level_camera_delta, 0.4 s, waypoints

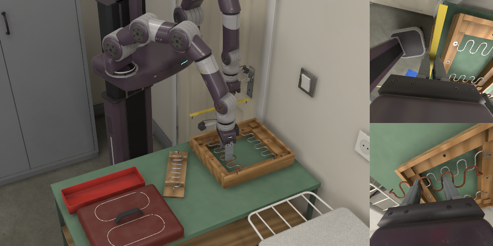R 165 1161 1428, 8 100 2, -22 0 98, 53. L 191 1133 1720, 1 100 -1, 45 -1 -89, 13. Base. Camera 1257, 0 58 81, 100 -1 0

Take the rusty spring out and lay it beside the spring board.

R403513366502533487490 L499500500500500500487 B500500500
